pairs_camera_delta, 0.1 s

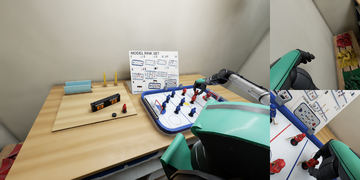R 441 16 721, 6 77 64, -32 -59 74, 7, tips 15 32 124, 15 64 125, 7 45 62, -10 43 56, -22 42 51. L -522 266 -115, -10 82 56, 71 45 -54, 96, tips 15 12 123, 21 -106 124, 4 -106 125, -13 -107 122, -28 -104 102. Base. Head -46 29. Camera 439, 10 -82 -56

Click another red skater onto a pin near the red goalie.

R: position x=+0 y=+1 z=+0 rotation rx=+0.1 ry=+0.0 rz=+0.0 grip=-2 thumb thumb_x=+0 thumb_y=-1 thumb_z=+0 index index_x=+0 index_y=+1 index_z=+0 middle middle_x=+0 middle_y=-1 middle_z=+1 ring ring_x=+0 ring_y=+0 ring_z=+0 little little_x=+0 little_y=+0 little_z=+0 | L: position x=+0 y=+0 z=+0 | base forward=+0 left=+0 turn_left=+0.0 | head pan=+0.2 tilt=+0.0
